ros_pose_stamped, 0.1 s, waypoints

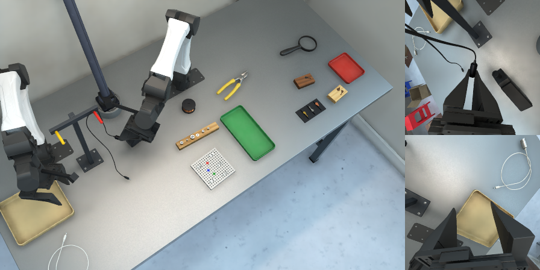R 260 -304 117, 31 1 -95, 71 -67 22, 75. L 203 -50 145, 4 -54 -84, -61 65 -45, 13. Camera 807 -270 1407, -32 32 -89, 58 81 8
right_pose: {position: {x: 0.2601, y: -0.3037, z: 0.1169}, orientation: {x: 0.902, y: 0.401, z: 0.148, w: 0.058}}
right_gripper: {position: 0.0750}
left_pose: {position: {x: 0.2033, y: -0.0497, z: 0.1445}, orientation: {x: 0.317, y: -0.906, z: 0.273, w: 0.071}}
left_gripper: {position: 0.0127}

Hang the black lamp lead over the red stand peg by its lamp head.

left_pose: {position: {x: 0.2038, y: -0.0797, z: 0.0885}, orientation: {x: 0.321, y: -0.907, z: 0.254, w: 0.101}}
left_gripper: {position: 0.0077}
